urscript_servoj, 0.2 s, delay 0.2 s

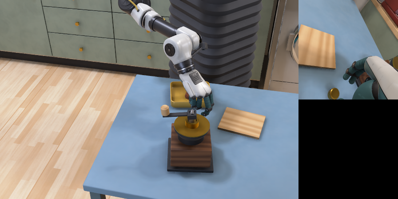R joints -13 43 105 37 -51 7, 399 -415 69, 0 0 -100, 100 8 0, 37, tips 15 21 124, 24 73 126, 6 73 125, -10 40 66, -22 39 59. Torso joints 424. Base. Camera 1186 -1091 902, -68 41 -61, 54 84 -3
servoj([-0.2322, 0.7548, 1.8324, 0.6519, -0.8829, 0.1259])
rq_move(155)
set_thumb([0.015, 0.021, 0.124])
set_index([0.024, 0.073, 0.126])
set_middle([0.006, 0.073, 0.125])
set_ring([-0.010, 0.040, 0.066])
set_little([-0.022, 0.039, 0.059])
set_torso([0.424])
set_base([0.000, 0.000, 0.0000])

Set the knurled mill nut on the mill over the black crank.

servoj([-0.1959, 0.6540, 1.7258, 0.6285, -0.8454, 0.0179])
set_index([0.024, 0.072, 0.126])
set_middle([0.006, 0.072, 0.125])
set_little([-0.021, 0.039, 0.059])
set_base([0.000, 0.000, 0.0004])
